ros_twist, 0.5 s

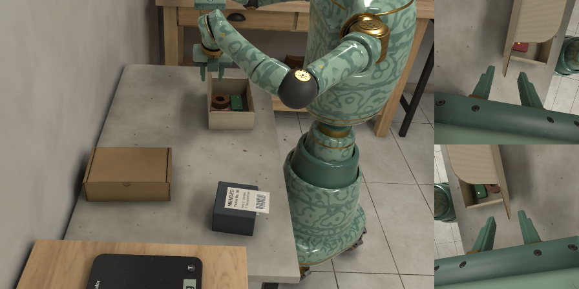R 485 -160 236, -1 37 -93, 100 -1 -1, 39. L 488 163 236, -2 -37 -93, -100 2 2, 41. Base. Camera 555 1323 911, -6 -78 -63, -100 5 5

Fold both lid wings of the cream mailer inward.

right_twist: {linear: {x: -0.003, y: 0.039, z: -0.087}, angular: {x: 0.00, y: -0.04, z: 0.00}}
right_gripper: {position: 0.000}
left_twist: {linear: {x: -0.001, y: -0.031, z: -0.089}, angular: {x: 0.00, y: -0.06, z: 0.00}}
left_gripper: {position: 0.000}
cmd_vel: {linear: {x: 0.000, y: 0.000}, angular: {z: 0.000}}
